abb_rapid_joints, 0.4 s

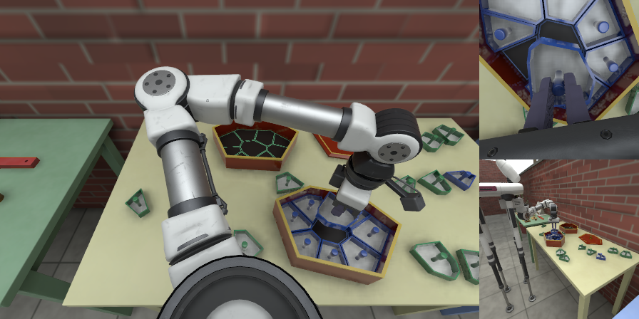R joints -26 103 80 135 74 88 14, 483 -227 135, 0 0 -100, -84 54 0, 14. Torso joints 616. Base. Head 0 50. Camera 247 0 583, 65 0 -76, 0 -100 0
MoveAbsJ [-26.3,102.6,80.0,134.7,74.0,88.3,13.7], vmax, fine, tool0;
g_MoveTo 13.7;
Set_torso [616.0];
Set_base [0.0,0.0,0.0];
Set_head [0.0,49.8];

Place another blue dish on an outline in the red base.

MoveAbsJ [-24.4,102.5,80.7,134.7,74.2,87.6,12.4], vmax, fine, tool0;
g_MoveTo 0.0;
Set_base [-0.2,-0.2,0.0];
